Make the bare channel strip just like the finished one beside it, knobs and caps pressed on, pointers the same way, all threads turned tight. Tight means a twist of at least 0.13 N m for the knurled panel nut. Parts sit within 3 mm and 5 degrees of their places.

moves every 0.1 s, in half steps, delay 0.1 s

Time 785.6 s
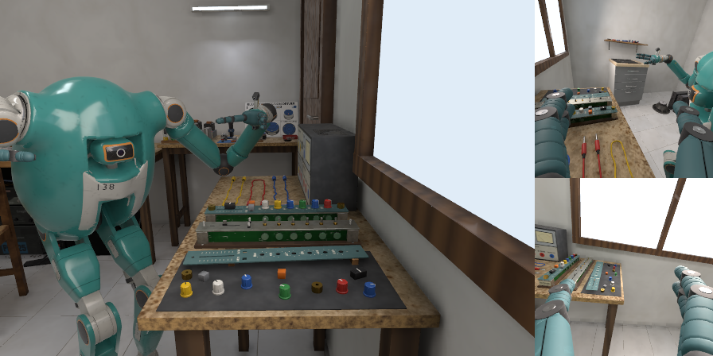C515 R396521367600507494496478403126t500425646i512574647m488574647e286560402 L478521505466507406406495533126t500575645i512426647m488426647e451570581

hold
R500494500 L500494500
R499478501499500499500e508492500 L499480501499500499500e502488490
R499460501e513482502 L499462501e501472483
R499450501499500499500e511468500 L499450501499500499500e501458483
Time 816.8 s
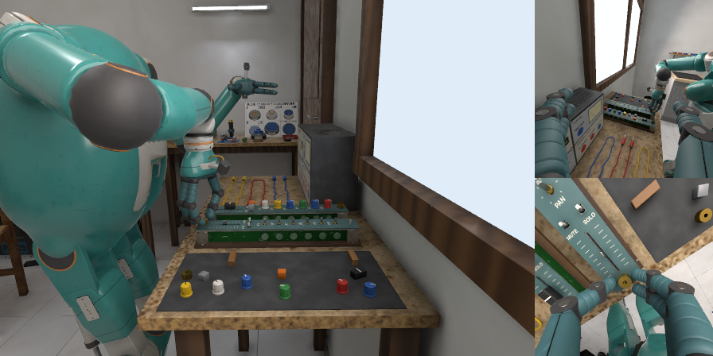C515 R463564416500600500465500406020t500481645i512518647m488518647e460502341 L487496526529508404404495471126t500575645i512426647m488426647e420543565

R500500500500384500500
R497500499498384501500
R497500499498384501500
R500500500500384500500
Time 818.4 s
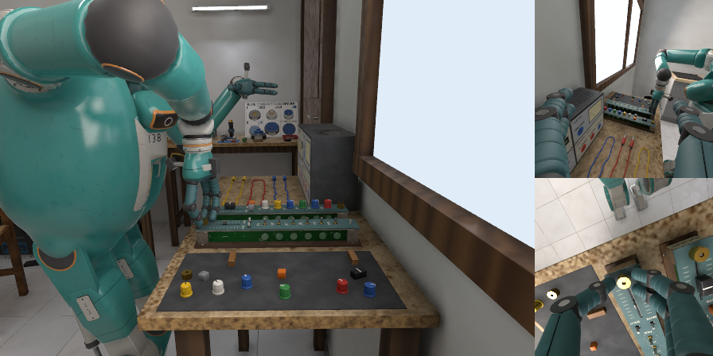C515 R463565415500600500525500597020t500481645i512518647m488518647e465484343 L487496526529508404404495471126t500575645i512426647m488426647e420543565

R500500500
Rt500504500i500496500m500495499
R500502500500502500500i500495500m500494499
R501502497t500505500i500495500m500494500
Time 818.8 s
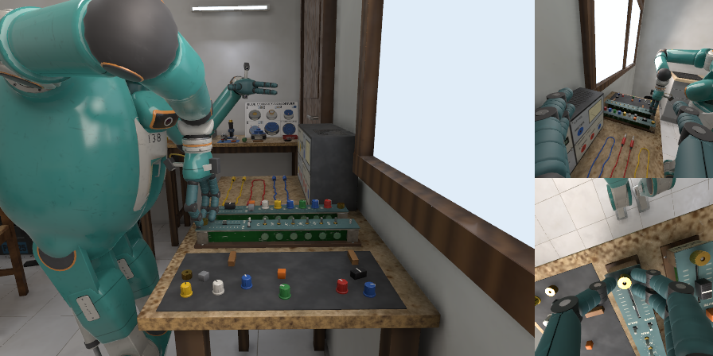C515 R463565415500600500525500597017t500482645i512516647m488516647e465484343 L487495526529508404404495471126t500575645i512426647m488426647e420543565

R501502497500508500500t500505500i500495500m500495500
R500500500500522500500t500505500i500495500m500495500
R500500500500560500500t500499500i500500499m500495500
R498500501500596500500t500503499i500498499m500498499e496514497
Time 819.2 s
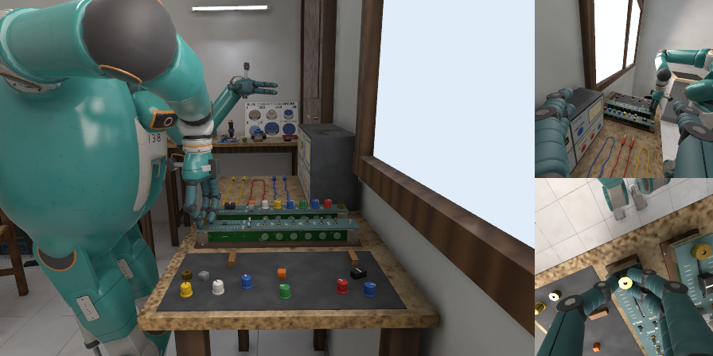C515 R463565415500600500546500589008t500486646i512512647m488511647e465486343 L487495526529508404404495471126t500575645i512426647m488426647e420543565

R498502501500612500500t500507497i500496498m500496498
R498500501502616499500t500511496i500493498m500494497
R498500501502616499500m500493497
R501500502500616500500i500493498e495518496
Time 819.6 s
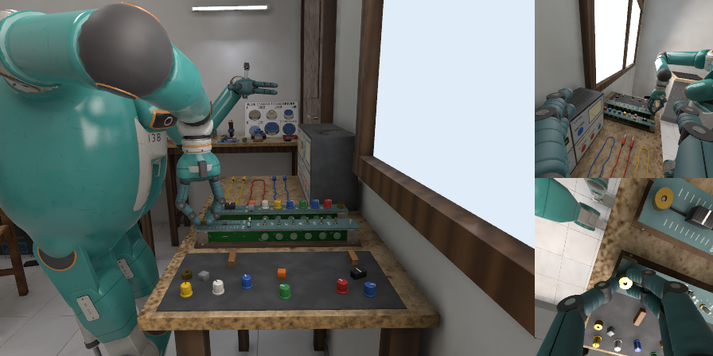C515 R462565415500600500597500524006t500487645i512511646m488510647e463490342 L487496526529508404404495471126t500575645i512426647m488426647e420543565

R501500502501616502500t500508497i500494498
R501500502502616499500t500509496
R502500499500618500500t500508497
R502500499500616500500t500509496i500494498
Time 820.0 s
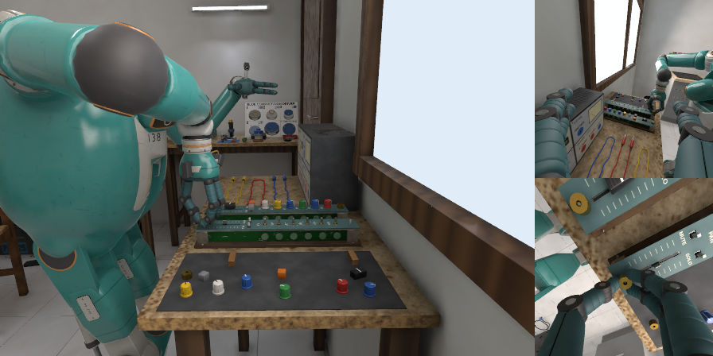C515 R462565416500600500581500441006t500487645i512511646m488510646e462495341 L487496526529508404404495471126t500575645i512426647m488426647e420543565

R502502499500616500500t500510496e497520499
R502500499500616500500
R502500499500616500500
R504500498500616500500
